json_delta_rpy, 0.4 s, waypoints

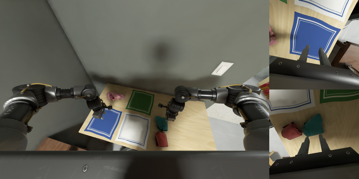R 387 -256 932, -2 1 -100, 98 -19 -2, 33. L 405 254 928, -1 0 -100, -98 20 1, 33. Base. Head 0 52. Camera 125 0 1631, 61 0 -79, 0 -100 0

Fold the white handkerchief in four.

{"right": {"position": {"x": 24.5, "y": 52.3, "z": -31.8}, "rotation": {"roll": -0.1, "pitch": 0.7, "yaw": -2.0}}, "left": {"position": {"x": 52.3, "y": -85.4, "z": -35.1}, "rotation": {"roll": 0.1, "pitch": 0.9, "yaw": -1.9}}, "base": {"forward": 0.2, "left": 0.0, "turn_left": 0.0}}
